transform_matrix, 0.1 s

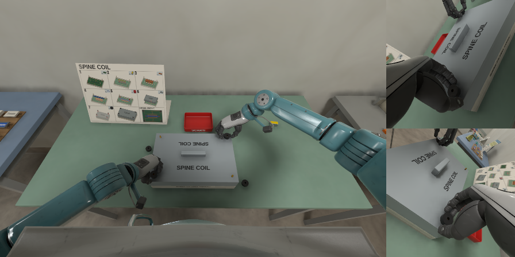R 482 -150 104, -1 -1 -100, 6 100 -1, 30, tips 15 24 125, 24 69 125, 6 69 125. L 307 146 104, 0 1 -100, -90 44 0, 32, tips 15 -22 124, 24 -69 126, 6 -70 126. Base. Head 0 53. Camera 101 0 667, 60 0 -80, 0 -100 0
right matrix: -0.998 0.060 -0.006 0.482 0.060 0.998 -0.015 -0.150 0.005 -0.015 -1.000 0.104; gripper: 0.030; thumb: 0.015 0.024 0.125; index: 0.024 0.069 0.125; middle: 0.006 0.069 0.125
left matrix: -0.437 -0.899 0.002 0.307 -0.899 0.437 0.008 0.146 -0.008 0.001 -1.000 0.104; gripper: 0.032; thumb: 0.015 -0.022 0.124; index: 0.024 -0.069 0.126; middle: 0.006 -0.070 0.126
base: 0.000 0.000 0.000
head: 0.001 0.931

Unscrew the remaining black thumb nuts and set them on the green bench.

right matrix: -0.894 0.448 -0.002 0.482 0.448 0.894 -0.009 -0.150 -0.002 -0.009 -1.000 0.104; gripper: 0.034; thumb: 0.015 0.022 0.125; index: 0.024 0.071 0.125; middle: 0.006 0.071 0.125
left matrix: -0.756 -0.655 -0.005 0.307 -0.655 0.756 0.004 0.146 0.001 0.006 -1.000 0.104; gripper: 0.035; index: 0.024 -0.072 0.125; middle: 0.006 -0.072 0.126
